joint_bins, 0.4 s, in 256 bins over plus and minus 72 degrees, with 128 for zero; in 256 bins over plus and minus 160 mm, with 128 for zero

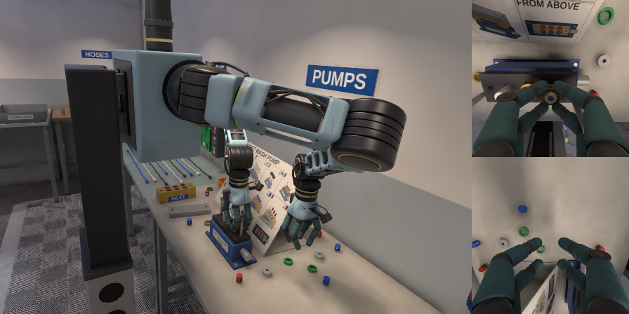R joints 84 56 -119 117 -110 62 67, 372 -219 936, 0 0 -100, -100 0 0, 22, tips 19 -19 131, 19 19 131, -19 19 131, -19 -19 131. L joints 76 4 -118 106 -113 68 19, 270 -39 914, 0 0 -100, 0 -100 0, 6, tips 19 12 130, 19 -11 131, -19 -10 131, -19 10 131. Torso joints 835. Base. Camera -144 -723 1410, 48 82 -32, 87 -49 5

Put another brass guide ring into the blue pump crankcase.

128 128 128 128 128 128 128 51 128 128 128 128 128 128 128 128 128 128 128 128 126 127 126 125 126 126 128 9 128 128 128 128 128 128 128 128 128 128 128 128 128 128 128 128
